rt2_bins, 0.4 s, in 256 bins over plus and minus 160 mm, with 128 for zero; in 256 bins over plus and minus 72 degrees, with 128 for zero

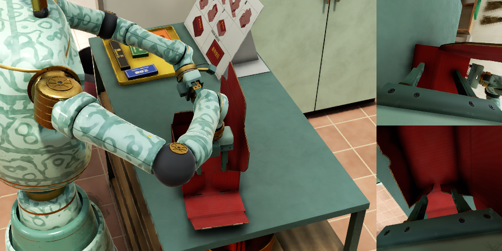R 444 -235 87, 1 0 -100, 99 -13 1, 58. L 497 -16 100, 13 -85 -51, -7 -52 85, 72. Base. Camera 42 -1409 1228, 22 75 -63, 96 -29 -2

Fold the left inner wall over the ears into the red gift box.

0 128 128 128 128 128 128 118 124 112 109 170 118 128 108 128 128 128
